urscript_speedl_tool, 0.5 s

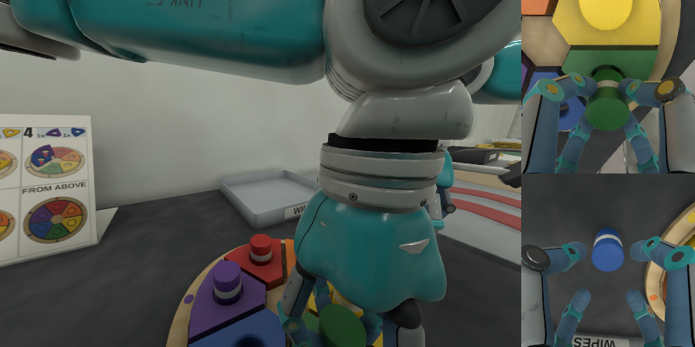R 225 156 247, 0 100 0, -99 0 15, 53, tips 0 -33 123, 34 0 123, 0 34 123, -33 0 123. L 66 167 102, 0 100 0, 98 1 17, 30, tips 0 21 122, 22 0 123, 0 -22 123, -21 0 123. Base. Camera 242, 0 27 96, 100 0 0

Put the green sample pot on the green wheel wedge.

speedl(in_tool([0.000, 0.000, 0.000, 0.00, 0.00, 0.00]), a=5) # right
rq_move(147) # right
set_thumb([0.000, 0.000, 0.000]) # right
set_index([0.000, 0.000, 0.000]) # right
set_middle([0.000, 0.000, 0.000]) # right
set_ring([0.000, 0.000, 0.000]) # right
speedl(in_tool([0.001, 0.001, 0.020, 0.00, 0.00, 0.00]), a=5) # left
rq_move(227) # left
set_thumb([0.000, 0.000, 0.000]) # left
set_index([0.000, 0.000, 0.000]) # left
set_middle([0.000, 0.000, 0.000]) # left
set_ring([0.000, 0.000, 0.000]) # left
set_base([0.000, 0.000, 0.000])
